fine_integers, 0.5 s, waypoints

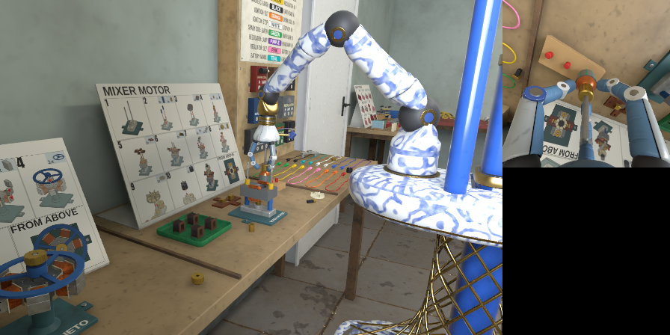R 531 52 103, 1 0 -100, 6 100 0, 38, tips 0 -27 146, 23 13 147, -24 13 146. Base. Camera -37 1170 412, 47 -85 -25, -87 -49 3
53136,5243,10256,947,31316,-58,3770,0,-2677,14646,2319,1310,14661,-2356,1348,14619,0,0,0

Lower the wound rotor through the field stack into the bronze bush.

53145,5215,10277,975,31320,-86,2465,0,-1897,14646,1679,906,14667,-1758,1042,14622,-4,10,2
